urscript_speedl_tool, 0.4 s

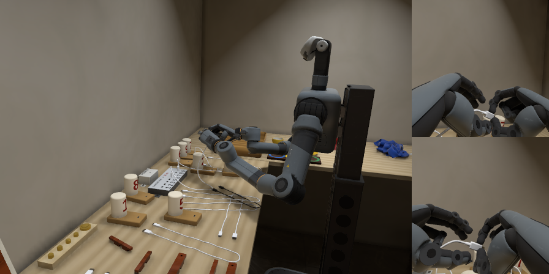R 30 421 1525, -81 57 -12, -52 -62 58, 0, tips 16 34 108, 25 55 109, 6 45 63, -14 43 57. L 27 408 1489, 0 36 93, 80 56 -22, 34, tips 16 -22 124, 26 -72 125, 6 -72 124, -13 -40 67. Base. Camera 607, 1 26 97, 100 -3 0

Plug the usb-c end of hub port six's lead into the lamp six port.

speedl(in_tool([0.001, -0.002, 0.003, -0.28, 0.08, 0.00]), a=5) # right
rq_move(255) # right
set_thumb([0.000, 0.000, 0.000]) # right
set_index([0.000, 0.000, 0.000]) # right
set_middle([0.000, 0.000, 0.000]) # right
set_ring([0.000, 0.000, 0.000]) # right
speedl(in_tool([0.000, 0.000, 0.000, 0.00, 0.00, 0.00]), a=5) # left
rq_move(166) # left
set_thumb([0.000, 0.000, 0.000]) # left
set_index([0.000, 0.000, 0.000]) # left
set_middle([0.000, 0.000, 0.000]) # left
set_ring([0.000, 0.000, 0.000]) # left
set_base([0.000, 0.000, 0.000])
